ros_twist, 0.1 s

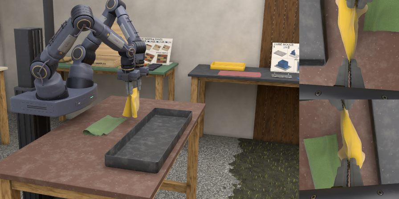R 417 28 172, 1 16 -99, 100 -7 0, 3. L 424 133 171, 0 0 -100, -100 6 0, 3. Base. Camera 1082 -1722 618, -29 92 -25, 95 31 1

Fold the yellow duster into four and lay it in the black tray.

right_twist: {linear: {x: 0.000, y: 0.000, z: 0.000}, angular: {x: 0.00, y: 0.00, z: 0.00}}
right_gripper: {position: 0.005}
left_twist: {linear: {x: 0.000, y: 0.000, z: 0.000}, angular: {x: 0.00, y: 0.00, z: 0.00}}
left_gripper: {position: 0.000}
cmd_vel: {linear: {x: 0.000, y: 0.000}, angular: {z: 0.00}}
